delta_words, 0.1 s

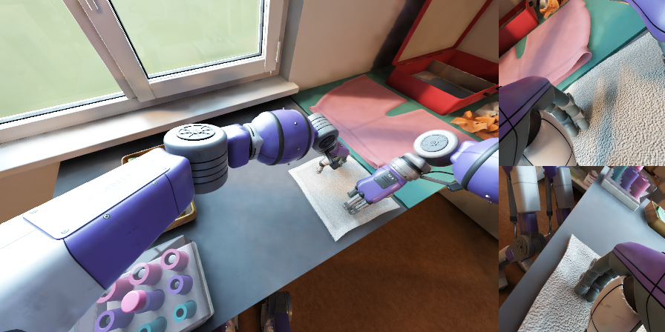R 330 477 192, -1 100 0, -92 -1 -39, 50, tips 15 13 125, 24 79 126, 7 78 125, -10 40 66. L 272 477 328, 1 100 1, -92 1 -39, 48, tips 14 -14 124, 23 -77 125, 6 -77 125, -10 -40 66. Base. Head 0 55. Camera 494, 0 82 57, 100 0 0

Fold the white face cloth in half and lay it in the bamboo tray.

R down 3 tipaway 0 close 17t500505500i500495500m500495500r500500500 L left 1 down 4 away 1 tipaway 0 close 17t501497500i500505500m500505500r500500500 B500500500 E499500
